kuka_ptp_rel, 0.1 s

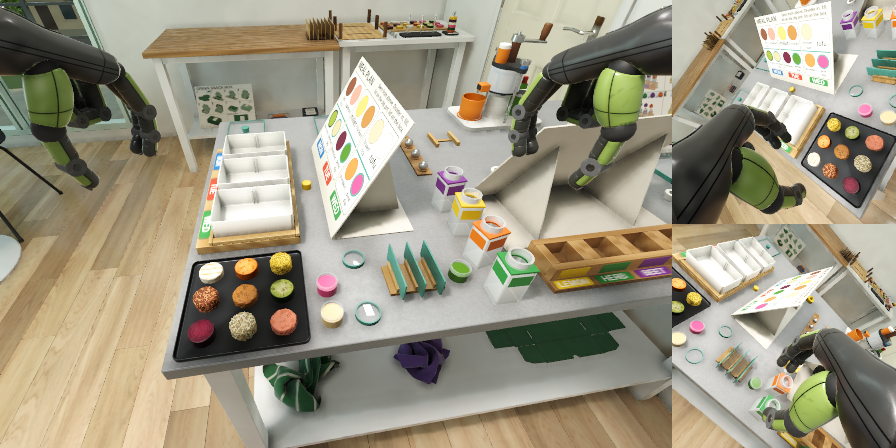R joints 118 60 -72 115 98 -93 38, 399 -216 1167, 0 -1 -100, 94 35 0, 51, tips 15 14 124, 24 79 125, 7 80 125, -10 40 66, -22 39 60. L joints 122 62 -77 115 100 -90 37, 399 222 1166, 0 1 -100, -94 35 0, 51, tips 15 -13 124, 24 -79 125, 6 -80 125, -10 -40 66, -21 -39 59. Torso joints 361. Base. Head 0 41. Camera 105 1 1337, 75 0 -66, 0 -100 0

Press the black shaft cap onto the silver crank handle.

R: PTP_REL {A1 0.06, A2 0.01, A3 0.04, A4 0.09, A5 0.04, A6 -0.05, A7 0.09}
R: GRIP(50.4)
L: PTP_REL {A1 0.05, A2 0.08, A3 0.04, A4 0.09, A5 0.05, A6 -0.03, A7 0.03}
L: GRIP(51.5)
SET_base({forward 6.8, left -29.0, turn_left -1.17})
